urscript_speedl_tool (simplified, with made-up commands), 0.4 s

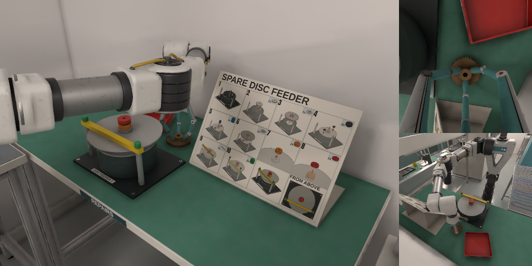R -70 605 1000, 0 100 0, 85 0 52, 25, tips 0 -19 199, 16 10 199, -17 10 199. Base. Camera 627, 0 51 86, 100 0 0

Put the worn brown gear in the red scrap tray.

speedl(in_tool([0.050, -0.013, -0.090, 0.00, 0.00, 0.00]), a=5)
rq_move(240)
set_thumb([0.000, 0.000, 0.000])
set_index([0.000, 0.000, 0.000])
set_middle([0.000, 0.000, 0.000])
set_base([0.000, 0.000, 0.000])
